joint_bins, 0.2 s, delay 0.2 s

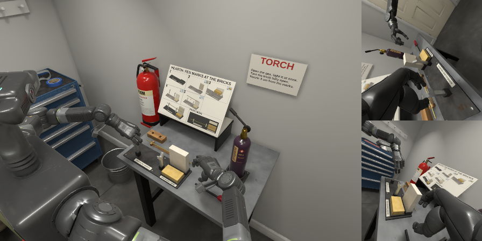R joints 48 74 -59 105 131 -37 -54, 444 -238 152, 13 45 -88, 55 71 44, 47, tips 15 16 125, 23 78 126, 6 78 126, -10 41 66, -21 39 59. L joints 60 57 -67 116 78 -50 -44, 449 150 125, 45 1 -90, -2 100 0, 28, tips 15 -25 124, 24 -68 126, 6 -69 125, -10 -41 64, -22 -39 58. Torso joints 349. Base. Camera -57 -528 867, 64 48 -61, 58 -81 -2

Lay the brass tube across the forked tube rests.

128 128 128 128 128 128 128 123 128 128 128 128 128 128 128 128 128 128 128 128 128 128 128 117 112 135 123 76 129 200 74 128 128 128 128 128 128 128 128 128 128 129 129 128 128 128 128 128 128 128
